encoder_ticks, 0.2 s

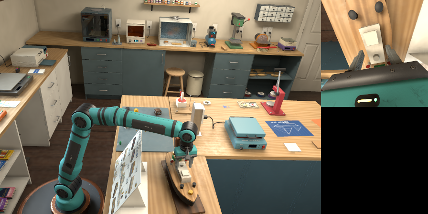R joints 16 12 80 0 88 -117, 758 -194 151, 0 0 -100, -98 -19 0, 63. Base. Camera 537 -1240 1127, 6 86 -51, 100 -4 6
2225,2188,2954,2049,3048,722,63,0,0,2048

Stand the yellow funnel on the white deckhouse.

2199,2165,2964,2049,3060,747,63,0,0,2048
